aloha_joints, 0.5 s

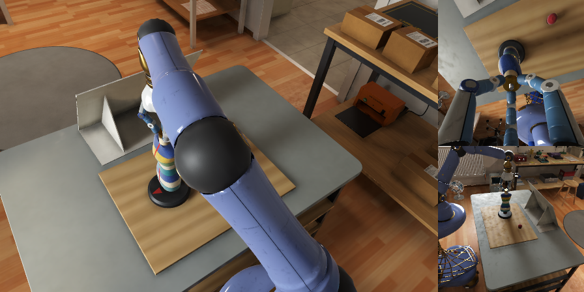R joints -24 36 -60 81 32 80 121, 543 -118 268, 0 0 -100, -92 -38 0, 25, tips 0 -20 145, 18 10 146, -17 11 146. Torso joints 503. Base. Camera 115 278 861, 37 -56 -74, -79 -61 6
[-0.414, 0.636, -1.042, 1.412, 0.553, 1.401, 2.118, 0.17, 0.000, -0.020, 0.145, 0.018, 0.010, 0.146, -0.017, 0.011, 0.146, 0.503, 0.000, 0.000, 0.000]

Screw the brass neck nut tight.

[-0.465, 0.713, -1.184, 1.405, 0.663, 1.455, 2.805, 0.21, 0.000, -0.023, 0.145, 0.020, 0.012, 0.145, -0.021, 0.012, 0.146, 0.503, 0.000, 0.000, 0.000]
